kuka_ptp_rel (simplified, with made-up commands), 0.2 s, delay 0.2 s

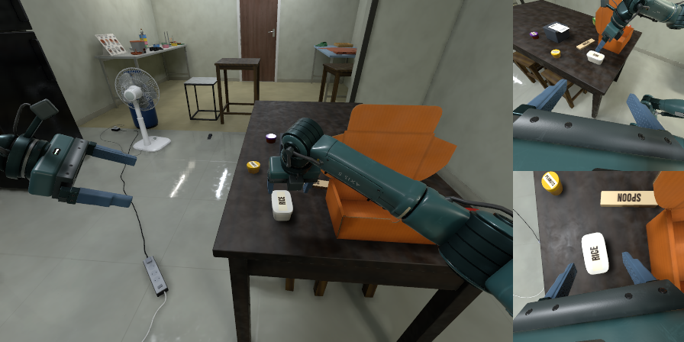R joints 75 7 -68 73 -130 86 48, 603 13 104, 43 8 -90, 19 -98 0, 84. L joints 13 52 24 114 -78 90 -40, 421 317 226, 46 -72 -52, -87 -47 -11, 110. Torso joints 245. Base. Head 10 33. Camera 117 15 473, 82 14 -55, 17 -99 0

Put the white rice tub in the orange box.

R: PTP_REL {A1 0.09, A2 -0.14, A3 -0.11, A4 -0.38, A5 0.08, A6 -0.18, A7 -0.13}
L: PTP_REL {A1 -0.02, A2 -0.02, A3 0.01, A4 -0.08, A5 0.01, A6 0.02, A7 -0.07}
